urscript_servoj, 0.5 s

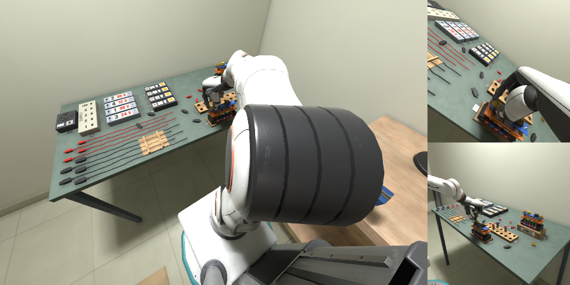R joints 36 -14 124 25 47 -72, 498 -185 116, 8 0 -100, 100 1 8, 0, tips 6 52 176, 31 82 178, 9 63 98, -14 58 88, -31 58 80. Torso joints 351. Base. Camera 3 116 589, 50 -32 -80, -54 -84 0
servoj([0.6283, -0.2363, 2.1669, 0.4373, 0.8201, -1.2533])
rq_move(255)
set_thumb([0.006, 0.052, 0.176])
set_index([0.031, 0.082, 0.178])
set_middle([0.009, 0.063, 0.098])
set_ring([-0.014, 0.058, 0.088])
set_little([-0.031, 0.058, 0.080])
set_torso([0.351])
set_base([0.000, 0.000, 0.0000])

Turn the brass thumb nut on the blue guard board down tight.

servoj([0.6285, -0.2378, 2.1672, 0.4333, 0.8165, -1.2456])
set_thumb([0.023, 0.053, 0.174])
set_index([0.024, 0.079, 0.176])
set_base([0.000, 0.000, -0.0002])
